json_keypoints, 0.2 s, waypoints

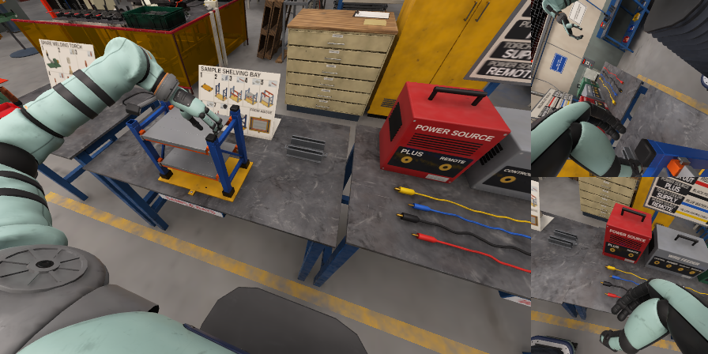R 304 -316 1206, -24 44 -86, 86 -31 -40, 24, tips 13 21 105, 18 58 105, 4 58 105. L 472 325 1071, 28 -8 -96, 4 100 -7, 39, tips 13 -13 105, 18 -64 105, 4 -65 106. Base. Head 19 46. Camera 118 27 1393, 59 23 -78, 33 -94 -3
{"right": {"points": [333.2, -368.7, 1309.8, 285.2, -308.9, 1215.0, 323.2, -322.3, 1197.4], "thumb": [12.8, 21.0, 104.7], "index": [17.6, 57.6, 105.3], "middle": [3.9, 57.6, 105.2]}, "left": {"points": [438.0, 334.9, 1185.7, 473.2, 354.5, 1068.9, 470.9, 296.0, 1073.1], "thumb": [12.7, -13.4, 104.6], "index": [17.8, -64.3, 105.4], "middle": [3.5, -65.0, 105.7]}, "base": [0.0, 0.0, 0.000], "head": [0.334, 0.800]}

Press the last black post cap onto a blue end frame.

{"right": {"points": [332.9, -369.1, 1309.7, 284.9, -309.1, 1214.9, 323.1, -322.6, 1197.3], "thumb": [12.7, 20.9, 103.9], "index": [17.3, 57.7, 105.4], "middle": [3.8, 58.3, 104.4]}, "left": {"points": [438.3, 334.8, 1197.3, 473.4, 354.1, 1080.4, 471.0, 295.7, 1084.7], "thumb": [12.9, -13.5, 104.6], "index": [17.8, -64.2, 105.5], "middle": [3.6, -65.1, 105.7]}}
